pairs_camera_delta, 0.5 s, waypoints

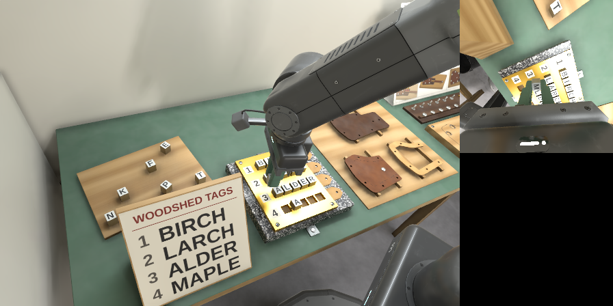R 87 47 601, -11 66 74, -10 -75 66, 17. Base. Camera 554, 10 -67 -74

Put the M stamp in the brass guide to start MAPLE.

position x=+35 y=+40 z=-18 rotation rx=+1.6 ry=-12.1 rz=-13.4 grip=-17 | base forward=+0 left=+0 turn_left=+0.0
